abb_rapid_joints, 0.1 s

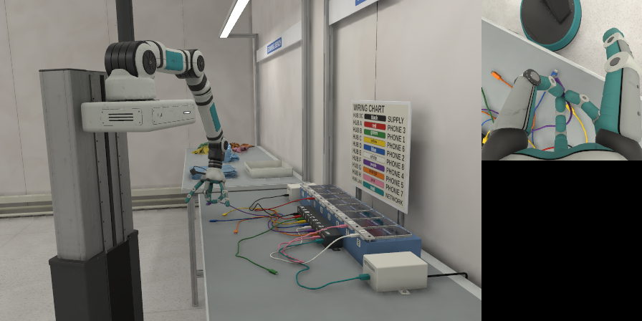R joints -86 81 68 2 52 2, 88 515 920, -5 -35 -94, 12 93 -35, 8, tips 0 -10 130, 94 -30 143, 8 9 132, -10 9 132, -94 -30 143. Torso joints 994. Base. Camera 677 -1050 1366, -27 95 -16, 96 27 -3
MoveAbsJ [-86.0,80.5,67.8,2.1,52.0,2.0], vmax, fine, tool0;
g_MoveTo 7.9;
Set_thumb [0.0,-10.0,130.1];
Set_index [93.5,-30.3,142.9];
Set_middle [8.4,9.2,132.1];
Set_ring [-9.5,9.5,132.0];
Set_little [-93.6,-30.2,143.1];
Set_torso [994.5];
Set_base [0.0,0.0,0.0];

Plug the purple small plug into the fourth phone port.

MoveAbsJ [-86.1,77.5,69.8,-0.1,54.7,-0.2], vmax, fine, tool0;
g_MoveTo 5.0;
Set_thumb [0.0,-10.0,130.3];
Set_index [93.8,-30.6,142.6];
Set_middle [5.7,8.8,131.0];
Set_ring [-6.6,8.8,130.8];
Set_little [-93.6,-30.3,142.7];
